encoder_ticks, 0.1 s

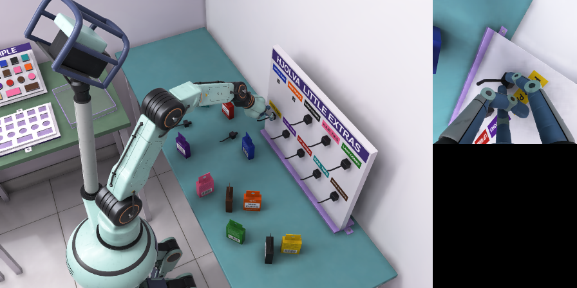R joints -19 21 90 -33 26 43, 630 167 992, 62 1 -79, 79 0 62, 24, tips 0 28 103, 14 1 150, -16 3 151. Torso joints 185. Base. Camera -35 -839 2231, 26 59 -76, 91 -42 -2
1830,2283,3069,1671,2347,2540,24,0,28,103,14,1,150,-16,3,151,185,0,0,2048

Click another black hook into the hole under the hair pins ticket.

1831,2292,3061,1675,2347,2535,27,0,28,103,24,7,151,-24,8,152,185,0,0,2048
